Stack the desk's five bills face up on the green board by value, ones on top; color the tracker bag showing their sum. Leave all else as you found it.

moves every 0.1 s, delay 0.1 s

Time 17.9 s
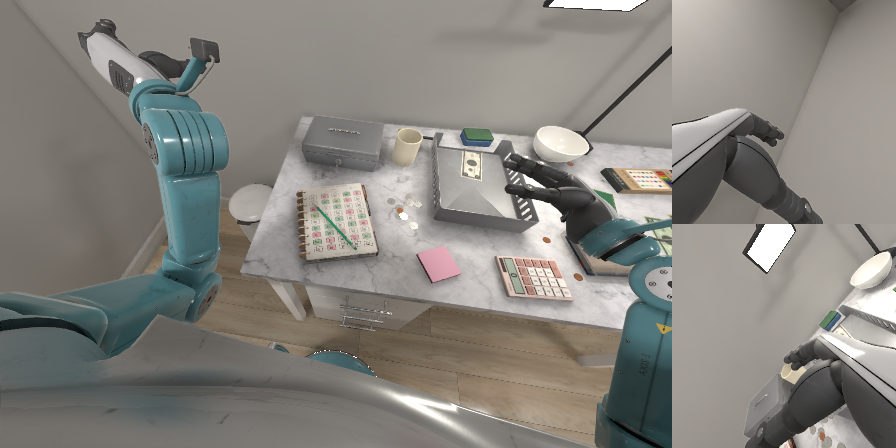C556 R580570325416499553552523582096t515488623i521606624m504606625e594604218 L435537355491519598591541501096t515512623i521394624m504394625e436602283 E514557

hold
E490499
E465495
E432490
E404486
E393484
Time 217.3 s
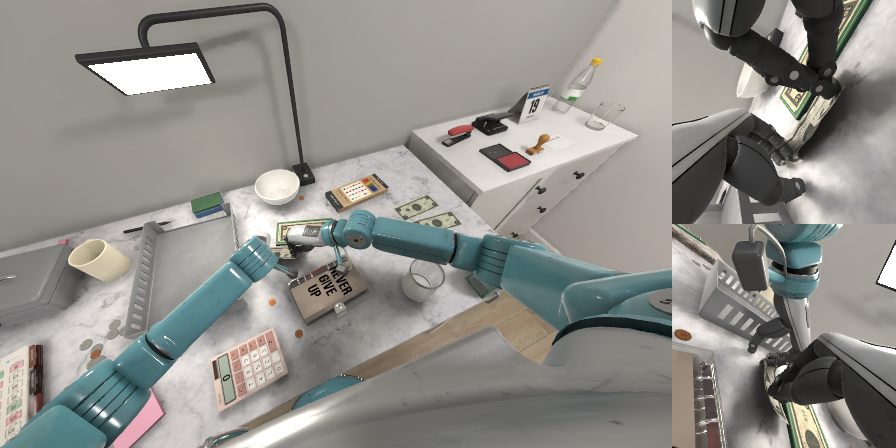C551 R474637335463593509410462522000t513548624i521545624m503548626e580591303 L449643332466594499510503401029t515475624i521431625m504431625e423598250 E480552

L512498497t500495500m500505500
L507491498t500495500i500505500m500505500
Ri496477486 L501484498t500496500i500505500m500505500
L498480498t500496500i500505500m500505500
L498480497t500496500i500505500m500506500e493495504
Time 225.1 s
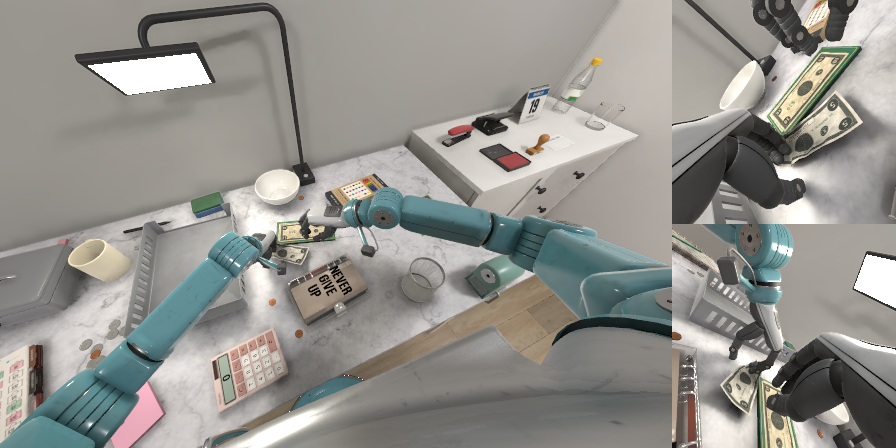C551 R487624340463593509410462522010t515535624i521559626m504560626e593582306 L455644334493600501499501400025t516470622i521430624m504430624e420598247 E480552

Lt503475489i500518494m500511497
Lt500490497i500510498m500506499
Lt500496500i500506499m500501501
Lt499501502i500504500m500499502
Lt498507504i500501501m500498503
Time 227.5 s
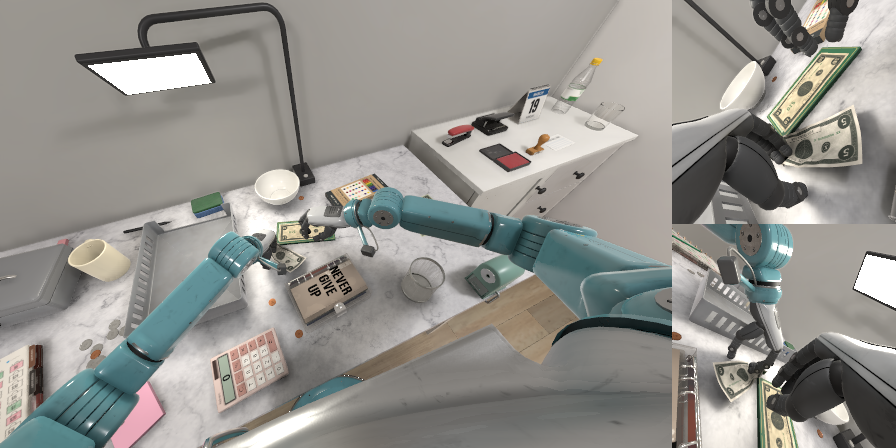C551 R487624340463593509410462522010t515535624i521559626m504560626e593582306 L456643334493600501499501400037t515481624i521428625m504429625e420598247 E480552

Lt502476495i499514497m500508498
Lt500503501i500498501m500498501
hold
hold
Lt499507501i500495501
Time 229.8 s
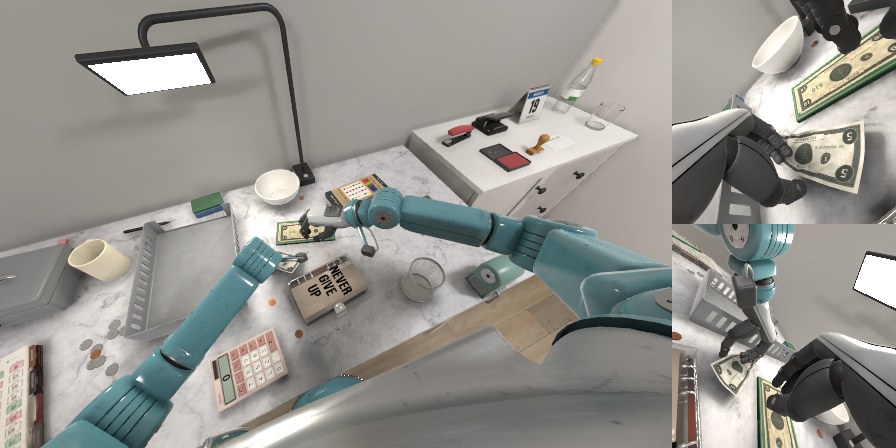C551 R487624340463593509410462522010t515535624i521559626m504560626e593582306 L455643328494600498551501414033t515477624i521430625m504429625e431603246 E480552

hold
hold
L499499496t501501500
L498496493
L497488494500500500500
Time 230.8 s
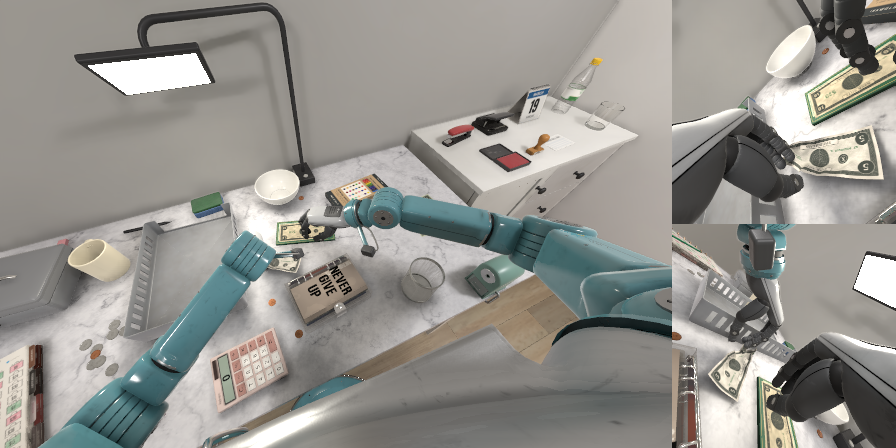C551 R487624340463593509410462522010t515535624i521559626m504560626e593582306 L453634326494600499546502411015t515469624i521439626m504439626e429603245 E480552

L497498504504525498500t502483494i499511496m500506497
L497499504505527498500t500498500i500501500m500502500
L496499504505528498500t501490497i500507498m500505499
L496499504505527498500t501489496i500509497m500504499
L496500504504525498500t499503501i500499500m500499500
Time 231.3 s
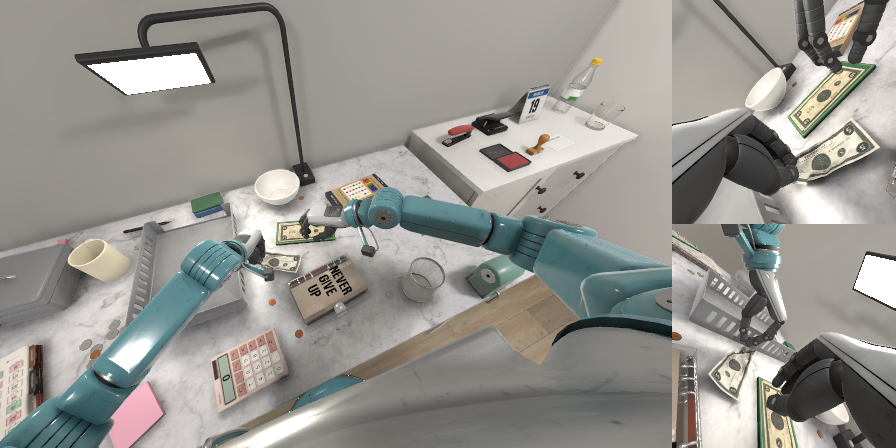C551 R487624340463593509410462522010t515535624i521559626m504560626e593582306 L452632328498600509500509400000t516458622i521447624m504445624e414599240 E480552

L497501503504523498500t500500501i500501500m500500501
L497500503503518498500t500506503i500497502m500497502
L498500501502513499500i500497501
L499499501t500504501
Li500499500
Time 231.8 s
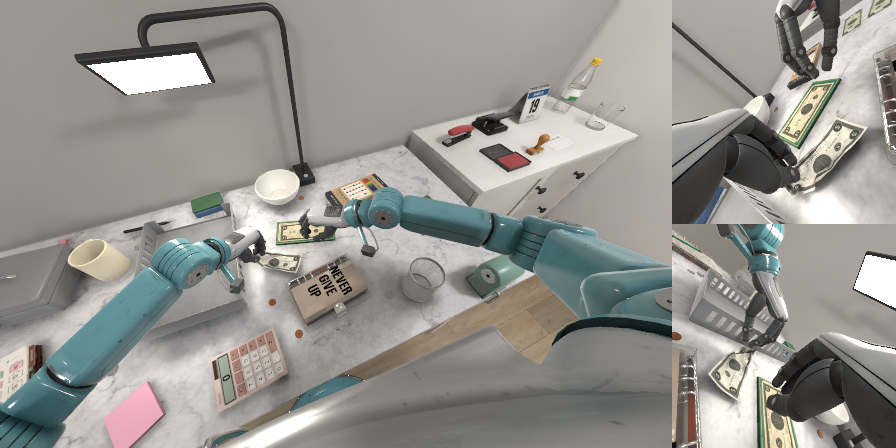C551 R487624340463593509410462522010t515535624i521559626m504560626e593582306 L451632330505599514468515406003t515462625i521444625m504444625e404593238 E480552

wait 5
L501501499
hold
hold
hold
L498507505500496500500t500499500i500501500
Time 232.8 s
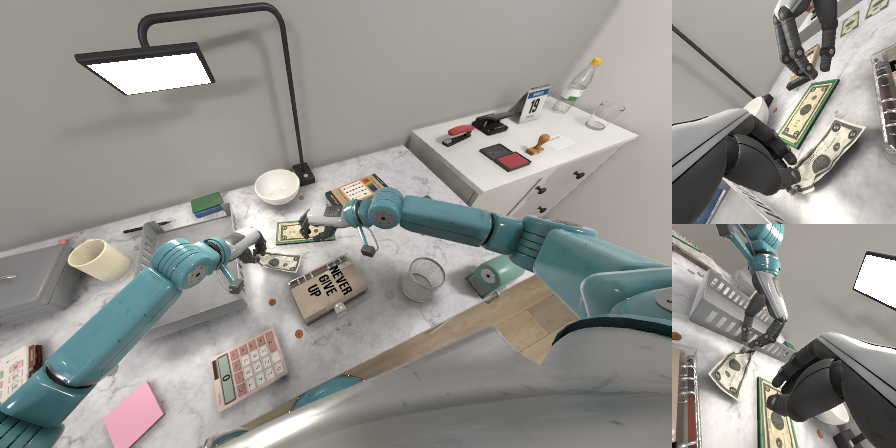C551 R487624340463593509410462522010t515535624i521559626m504560626e593582306 L451633330505599514468515406005t515463624i521443625m504444625e403593238 E480552

L497513509501493499500
L498516508501494499500
L498515504501496500500
L499514501
L500513500501500500500
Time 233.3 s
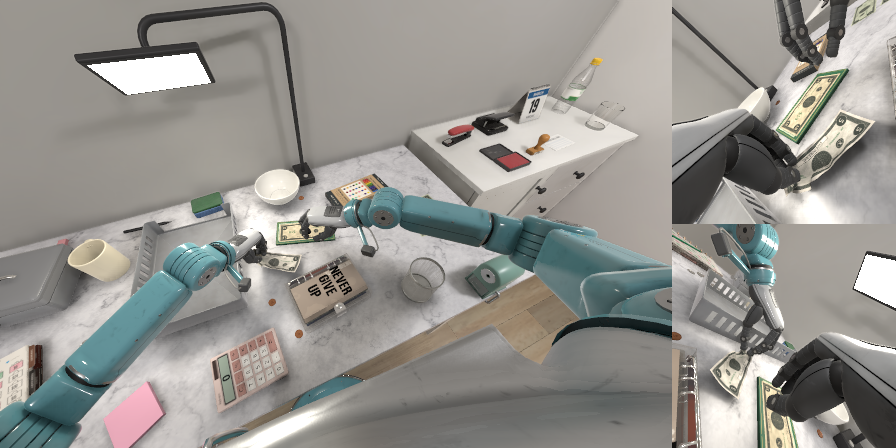C551 R487624340463593509410462522010t515535624i521559626m504560626e593582306 L450639333504599515476516404003t515462624i521444625m504444625e407596238 E480552

L500511500502500500500
L500508499502500500500
L500505499
hold
L500503500500500500500t500501500
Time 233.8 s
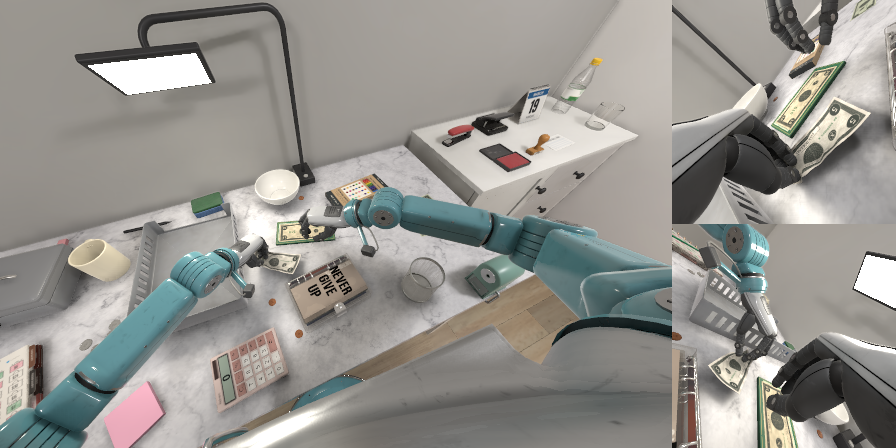C551 R487624340463593509410462522010t515535624i521559626m504560626e593582306 L450643333505598518476519405003t515462624i521444625m504444625e408597237 E480552

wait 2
L500503501498498500500t500504501i500497500m500497500
L500502502497496501500t500508501i500495500m500495500
L500502503496497501500t500509501
L500503503496499501500t500507500i500498500m500499500
L500503503496500501500t500509500i500496500m500497500
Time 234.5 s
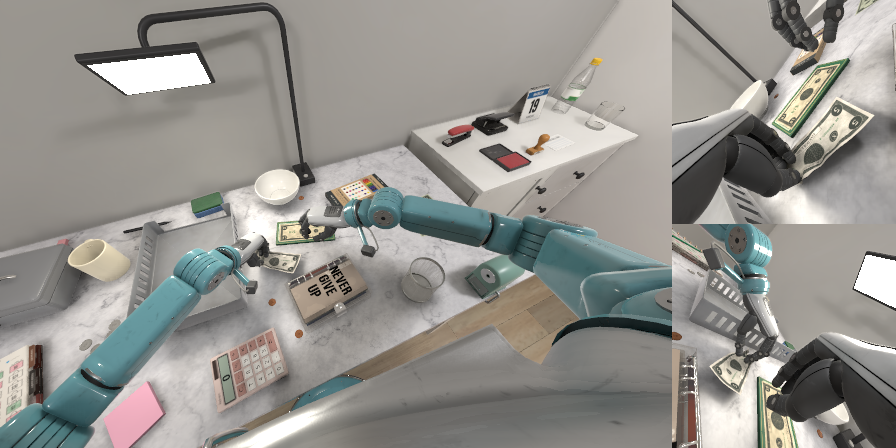C551 R487624340463593509410462522010t515535624i521559626m504560626e593582306 L450643333503599515479515403010t515465624i521441625m504440625e410597238 E480552

L501502503497500501500t500509500i500497500
L501502503497500501500t500511501i500496500m500494500
L501502502t500510501i500496500m500493500
L500502501498500500500t500510501m500493500
L500502501t501509501i500497500m500494501
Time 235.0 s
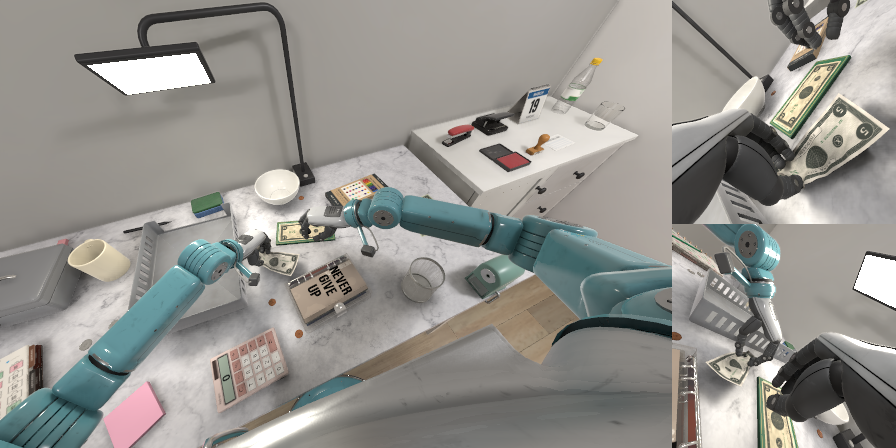C551 R487624340463593509410462522010t515535624i521559626m504560626e593582306 L451643335502599510479510403021t515472623i521436625m504436624e411596242 E480552

Lm500495501
Lt500498500i500502499m500499500
Lt501484497i500510498m500505499
Lt502472492i499517495m500510497
Lt504465486i499520492m500513496
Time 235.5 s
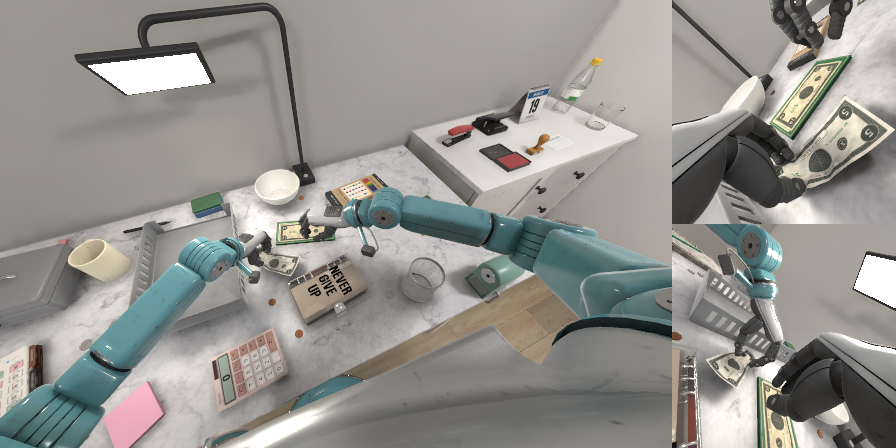C551 R487624340463593509410462522010t515535624i521559626m504560626e593582306 L451643335502600509479509403023t515472623i521437624m504432625e411596243 E480552

Lt502480492i499512495m500509497
Lt501494498i500506498m500503500
Lt501502502i500503500m500498502
Lt501504502i500502500
Lt500505503i500501501m500499502
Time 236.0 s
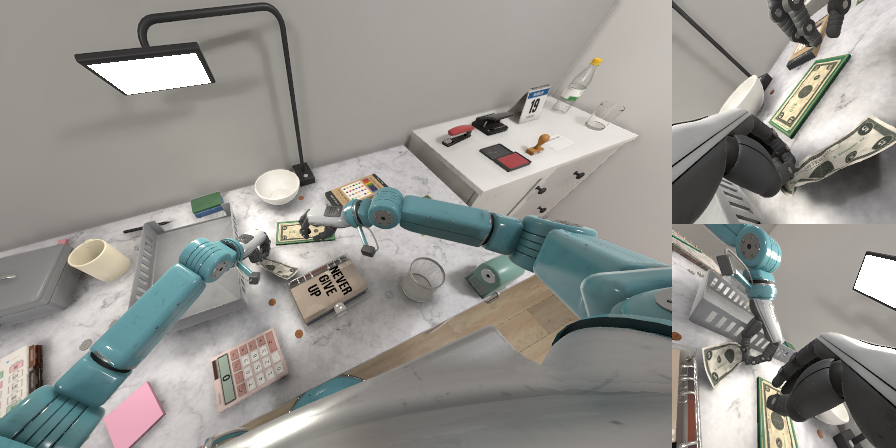C551 R487624340463593509410462522010t515535624i521559626m504560626e593582306 L451644335502600509479509403000t516454619i521445623m504442622e411596243 E480552

Lt499518504i501490502m500493502
Lt499520504i501488502m500492502
Lt500513502
Lt500508501
R500500500 Lt500505501
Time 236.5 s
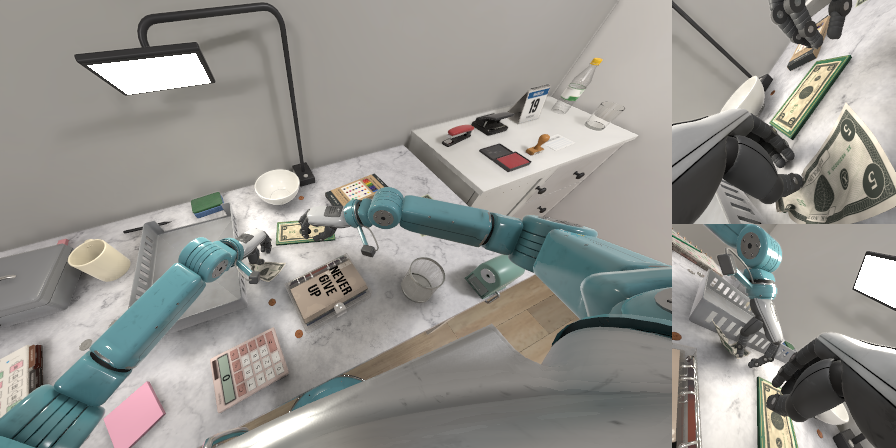C551 R487624340463593509410462522010t515535624i521559626m504560626e593582306 L451643335502600509479509403022t515471624i521435625m504434625e411596243 E480552

Lt500505501
Lt500505501
hold
Lt500505501i500499500m500499500
L500502499t500512501i500494500m500494500
L500500499t500519500i500488500m500488500
L499498499t500526499i500484500m500484500e496497501
L499495500t501529497i500483500m500483500
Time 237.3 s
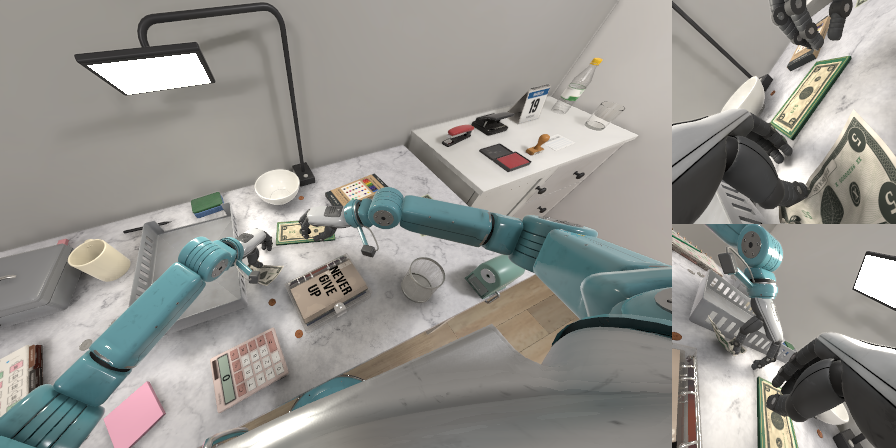C551 R487624340463593509410462522010t515535624i521559626m504560626e593582306 L451643335502600509479509403045t515485625i521425625m504425626e411596243 E480552

L500491500t501524497i500483500m500483500
L501488500t500512500i500483500m500482500
L500485500t500506500i500487499m500483499
L500484500i500491499
L500485500i500494499
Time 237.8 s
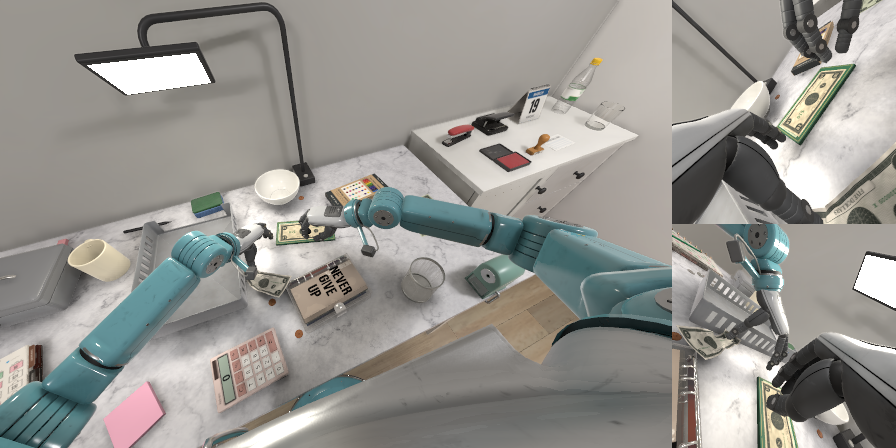C551 R487624340463593509410462522010t515535624i521559626m504560626e593582306 L451637335502600509479509403096t516512623i522399625m504397625e409594244 E480552

L500487500m500498500
L500491500
L500496501
hold
L500500500
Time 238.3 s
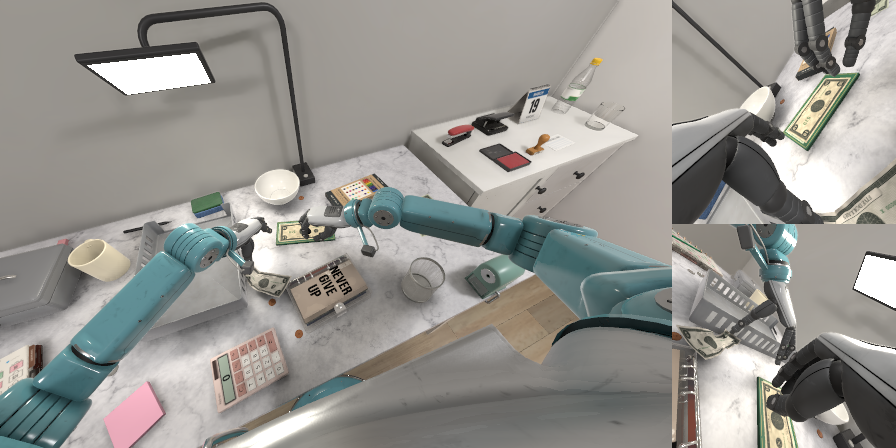C551 R487624340463593509410462522010t515535624i521559626m504560626e593582306 L451632335502600509479509403096t516513623i522395625m504394625e408593245 E480552

hold
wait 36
L504506500502500500500
L507512500504500500500
L506516499504501499500
L503516499
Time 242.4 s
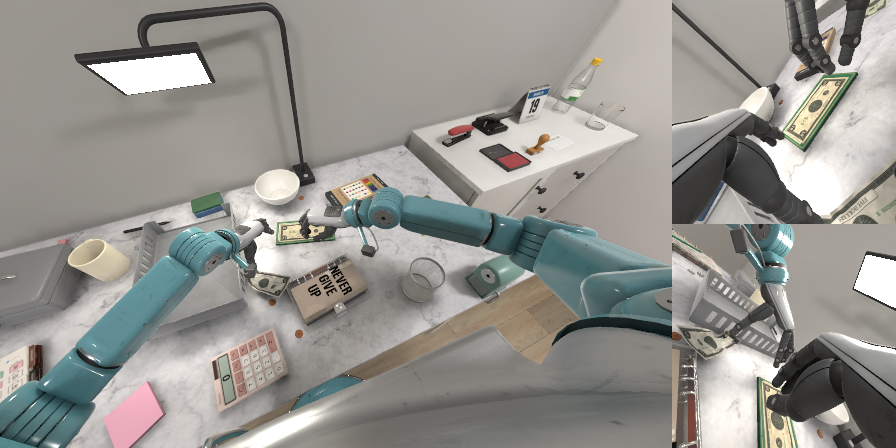C551 R487624340463593509410462522010t515535624i521559626m504560626e593582306 L452634335502599512479512403096t516513623i522395625m504394625e409594243 E480552

L501514500
L501511500
L500509500
L500506500
L500504500
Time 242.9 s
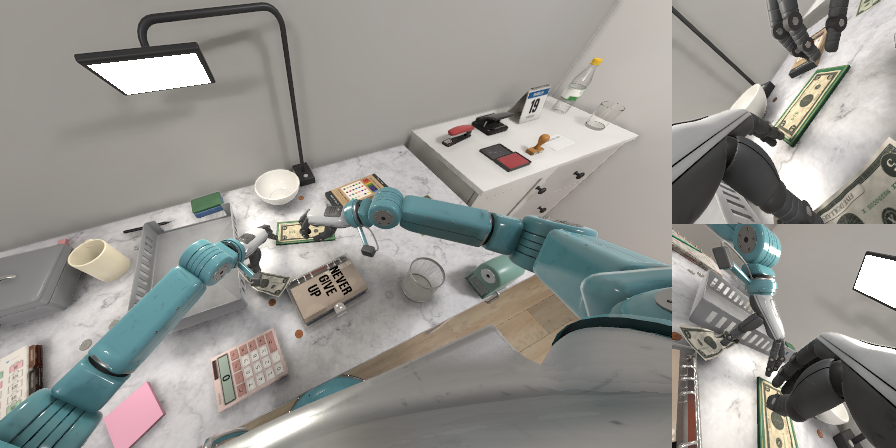C551 R487624340463593509410462522010t515535624i521559626m504560626e593582306 L453641335503599513479514403096t516513623i522395625m504394625e411597242 E480552

Lt499500500
hold
hold
Lt500499500
hold
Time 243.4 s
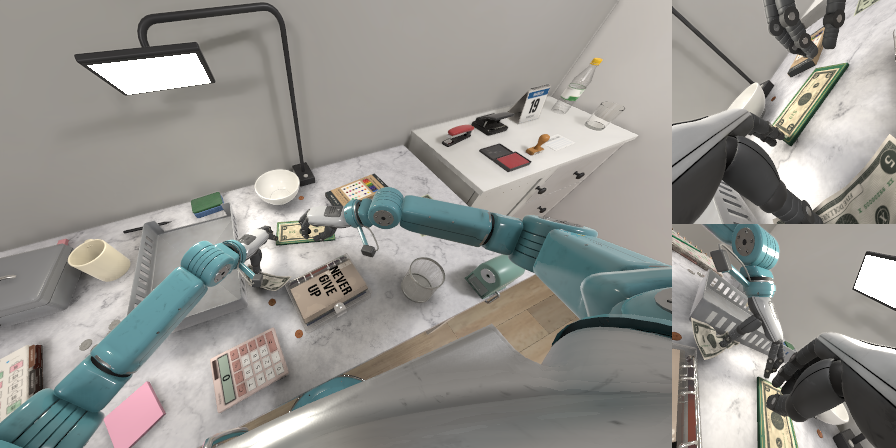C551 R487624340463593509410462522010t515535624i521559626m504560626e593582306 L453642335503599513479513403096t515513623i522395625m504394625e411597242 E480552

L499500505
L498500511500501500500
L498500515501502500500
L499500515501503500500
L499500516500503500500
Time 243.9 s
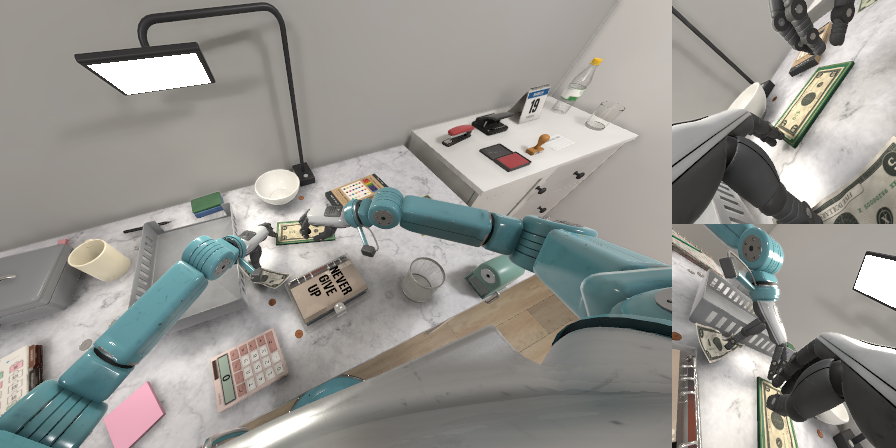C551 R487624340463593509410462522010t515535624i521559626m504560626e593582306 L452642339503599513477513404096t515512623i522395625m504394625e412595245 E480552

L498500516500503500500
L499500516501504500500
L499500516501505500500
L499500516500505500500t500499500
L499500516500505500500
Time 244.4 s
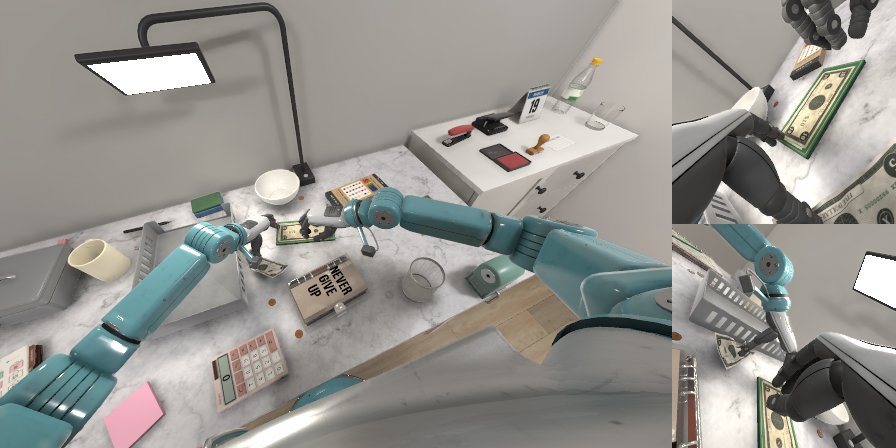C551 R487624340463593509410462522010t515535624i521559626m504560626e593582306 L452642347504599513470514405096t515512623i522395625m504394625e414592252 E480552

L499500515500505500500t500498499
L500500514500505500500t499500500
L500500510
Lt500500501
L500500501t501501500
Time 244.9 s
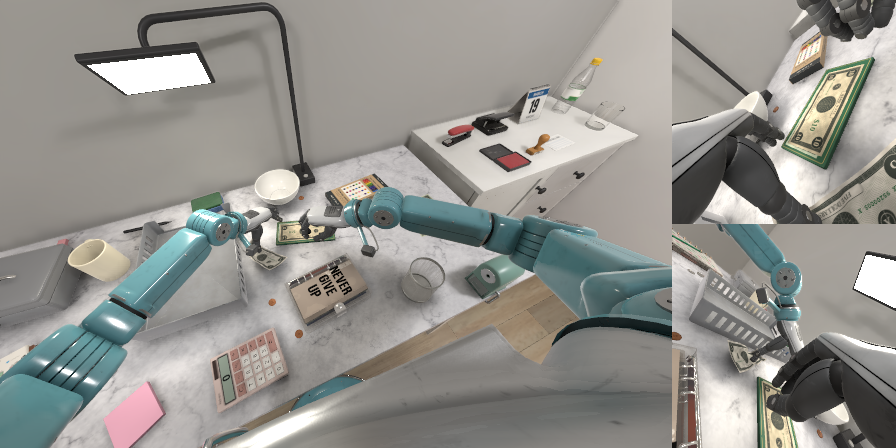C551 R487624340463593509410462522010t515535624i521559626m504560626e593582306 L451642355505599512463513408096t515512622i522395625m504394625e416587260 E480552

Lt501501500
hold
hold
hold
Lt500499500
hold
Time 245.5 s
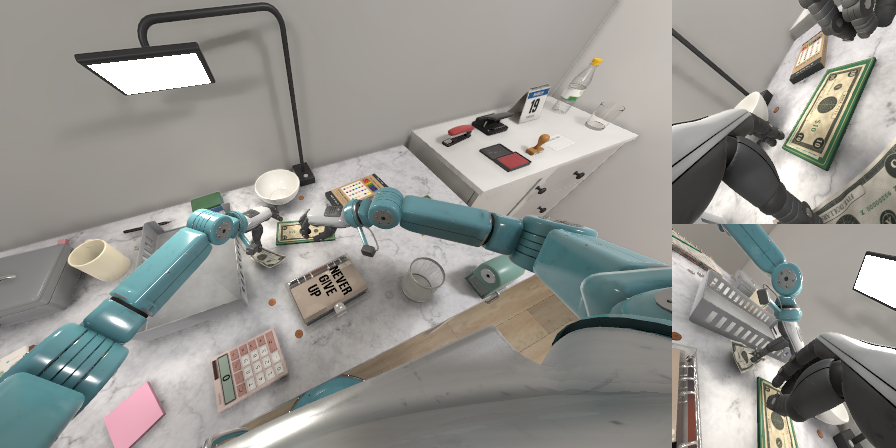C551 R487624340463593509410462522010t515535624i521559626m504560626e593582306 L451642355505599512463513408096t515513623i522395625m504394625e417587260 E480552

hold
Lt500499500
Lt500498500
Lt500498500
Lt500498500
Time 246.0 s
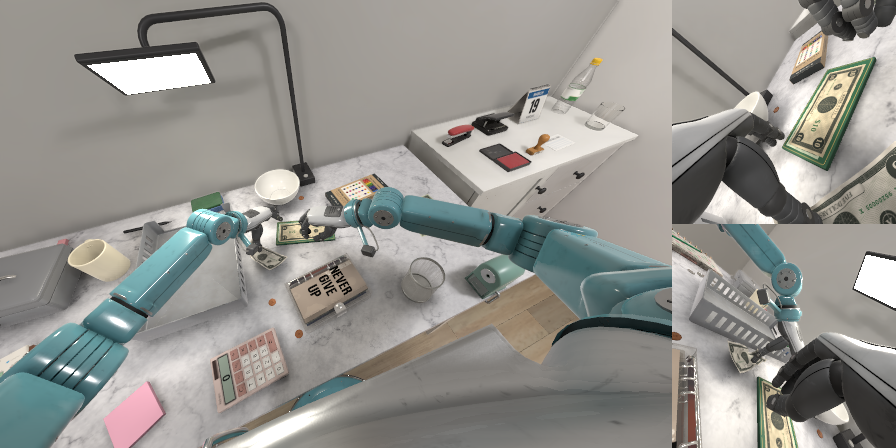C551 R487624340463593509410462522010t515535624i521559626m504560626e593582306 L451642355505599512463513408096t515511623i522395625m504394625e417587260 E480552

Lt500501500
hold
hold
Lt500502500
hold
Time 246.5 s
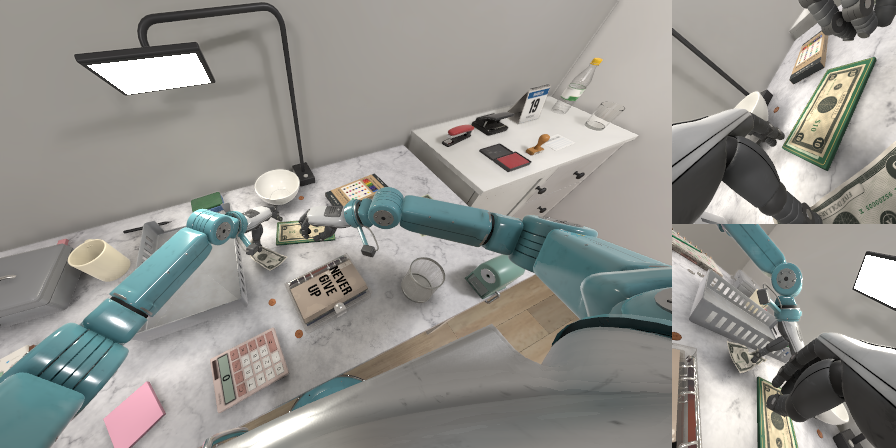C551 R487624340463593509410462522010t515535624i521559626m504560626e593582306 L451642355505599512463513408096t515511623i522395625m504394625e416587260 E480552

hold
R496500498495502497500t500494500i500505500m500505500 L503500503501505499500
R492500495489504495500t500493500i500507500m500506500 L506500507502509499500t500499500
R487499492483507492500 L507500508502511499500t500498500
R484500490479508490500 L507500507501511499500
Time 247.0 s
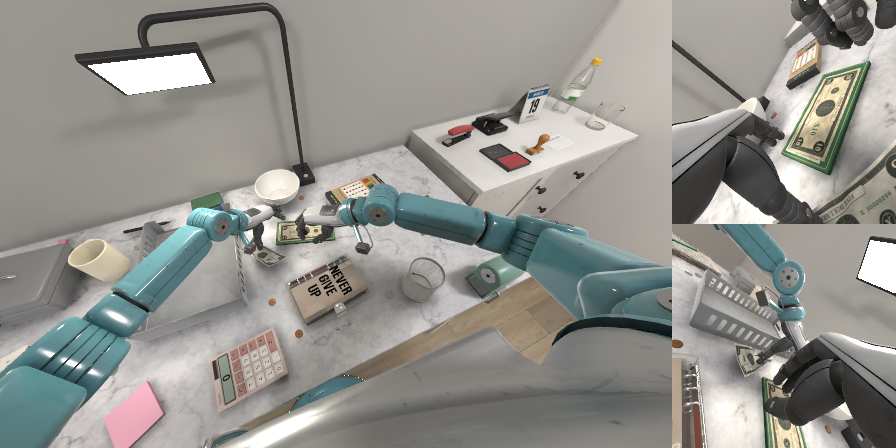C551 R485624338468595501410469530020t515529624i521564626m504565626e591583307 L453642357507599514455515412096t515513622i522395625m504394625e417586262 E480552

R482500489477509488500 L507500507501510499500t500497500
R482501489477509488500 L506500506501509500500t500497501
R486500491482507491500 L504500503501506500500t500497501
R491500494488505494500 Lt501496501
R495500497494503497500 Lt501496501
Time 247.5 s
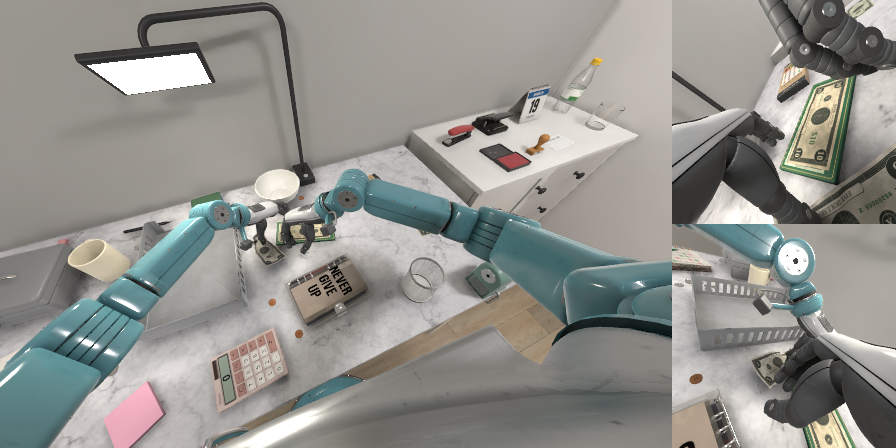C551 R477624331484594469412501548023t515528624i521566626m504566626e576584312 L456642359510599514443517420096t515510623i522395625m504394625e422583267 E480552

hold
Lt500499500
hold
hold
hold
hold
Lt501500500
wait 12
R492505498
R484510496
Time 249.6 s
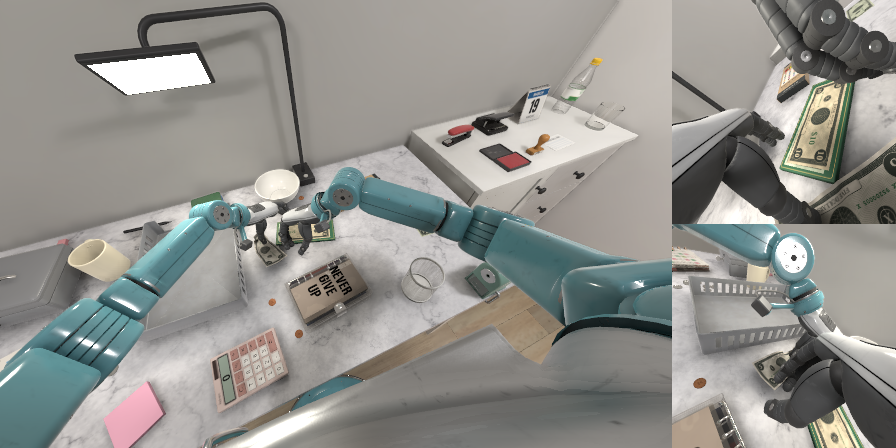C551 R476624331485593466413504550023t515528624i521566626m504566626e573583313 L456642359510599514443517420096t516508623i522395625m504394625e422583267 E480552

R478514494
R477515494
R481516496
R487517498
R492516499
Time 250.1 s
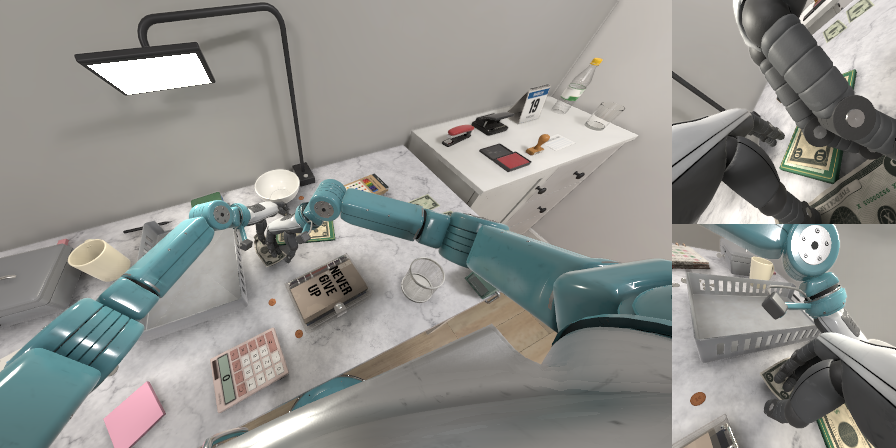C551 R467631328485593466413505550023t515528624i521566626m504566626e564587311 L456642359509599514443517420096t516508623i522395625m504394625e422583267 E480552

R496515500500500500500
R498512500
R500511499
R500511499
R500511499
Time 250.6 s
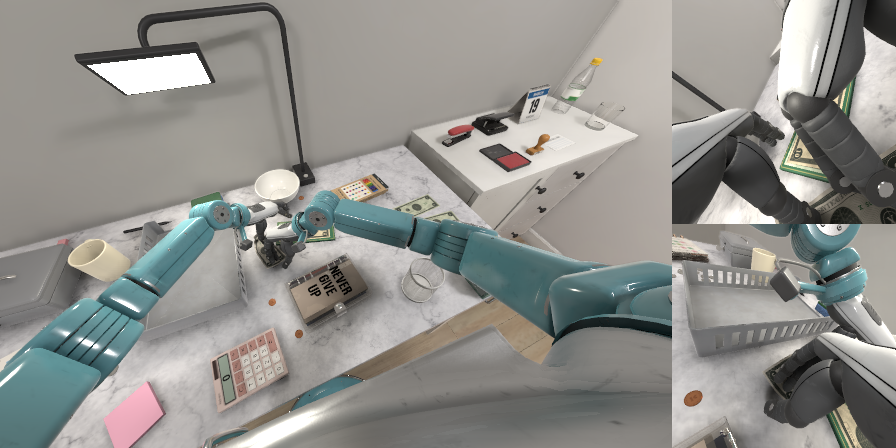C551 R464638328485593465413505550023t515528624i521566626m504566626e561589309 L456642359510599514443517420096t516508623i522395625m504394625e422583267 E480552

R500508499
R500506500
hold
hold
Rm500502500
